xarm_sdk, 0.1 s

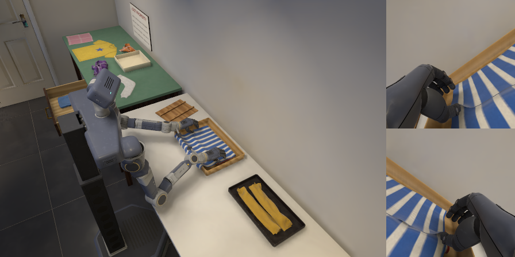R 640 -132 854, 57 0 -82, 82 -1 57, 31, tips 15 24 124, 21 70 125, 4 69 125, -13 70 122, -27 72 109. L 641 174 854, 58 0 -82, -82 0 -58, 31, tips 15 -24 124, 21 -69 125, 4 -70 125, -12 -70 122, -27 -72 109. Base. Camera -113 -1089 2159, 38 65 -66, 86 -50 0
right.set_servo_cartesian([639.8, -131.6, 853.9, 144.9, -0.1, 89.7])
right.set_gripper_position(271)
right.move_thumb(14.9, 23.9, 124.2)
right.move_index(21.1, 69.5, 125.0)
right.move_middle(4.0, 69.5, 125.1)
right.move_ring(-12.5, 70.3, 122.0)
right.move_little(-27.5, 72.2, 109.0)
left.set_servo_cartesian([640.8, 174.2, 854.4, -144.8, 0.1, -90.0])
left.set_gripper_position(270)
left.move_thumb(15.0, -24.0, 124.3)
left.move_index(21.4, -69.5, 125.5)
left.move_middle(4.0, -69.6, 124.9)
left.move_ring(-12.5, -69.8, 121.7)
left.move_little(-27.4, -72.0, 109.5)
base.move(0.0, 0.0, 0.0)

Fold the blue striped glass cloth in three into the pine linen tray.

right.set_servo_cartesian([635.0, -131.1, 856.1, 144.9, -0.1, 89.7])
right.set_gripper_position(276)
right.move_thumb(14.9, 24.0, 124.2)
right.move_index(21.2, 70.4, 125.6)
right.move_middle(4.0, 69.4, 125.0)
right.move_ring(-12.8, 70.3, 122.2)
right.move_little(-27.4, 72.2, 108.9)
left.set_servo_cartesian([635.7, 174.4, 856.5, -144.9, 0.1, -90.0])
left.set_gripper_position(268)
left.move_thumb(15.2, -23.5, 124.0)
left.move_index(21.1, -70.1, 125.2)
left.move_middle(3.8, -70.1, 124.9)
left.move_ring(-12.3, -69.3, 121.7)
left.move_little(-27.4, -72.2, 109.1)
base.move(0.1, 0.0, 0.0)
